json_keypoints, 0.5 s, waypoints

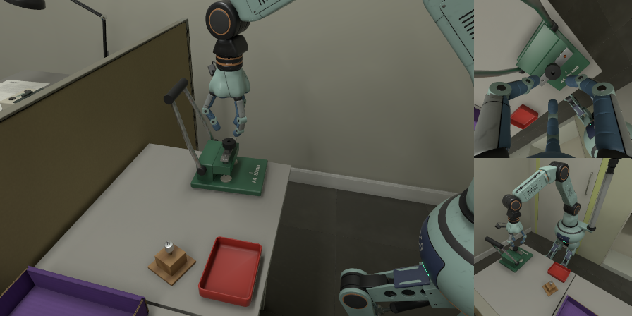R 521 -110 167, 0 -1 -100, -97 -25 0, 47, tips 0 -33 147, 27 16 146, -27 16 146. Base. Camera 325 568 557, 21 -79 -57, -97 -26 0
{"arm": {"points": [521.5, -109.5, 286.8, 553.8, -101.7, 166.7, 488.5, -118.6, 167.0], "thumb": [0.0, -32.5, 146.6], "index": [27.1, 15.7, 146.4], "middle": [-27.1, 15.6, 146.4]}, "base": [0.0, 0.0, 0.000]}

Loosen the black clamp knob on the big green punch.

{"arm": {"points": [527.8, -111.6, 267.3, 563.1, -114.7, 147.4, 493.3, -111.1, 147.2], "thumb": [0.0, -32.6, 146.9], "index": [28.3, 16.3, 147.2], "middle": [-28.4, 16.2, 147.2]}, "base": [-0.1, -0.1, 0.000]}
